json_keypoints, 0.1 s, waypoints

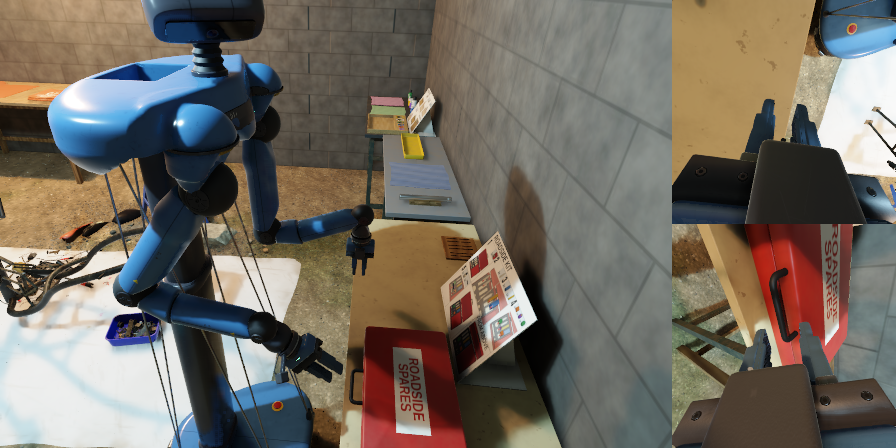R 338 -221 110, 79 0 -62, 62 0 79, 34. L 389 240 92, 0 0 -100, -100 2 0, 22. Base. Camera 386 -935 980, -6 86 -51, 100 8 2
{"right": {"points": [244.0, -221.0, 184.6, 321.6, -220.8, 89.2, 354.8, -220.9, 131.3]}, "left": {"points": [389.7, 240.7, 211.7, 368.3, 240.7, 91.8, 410.4, 239.7, 91.7]}, "base": [0.0, 0.0, 0.000]}

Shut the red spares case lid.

{"done": true}
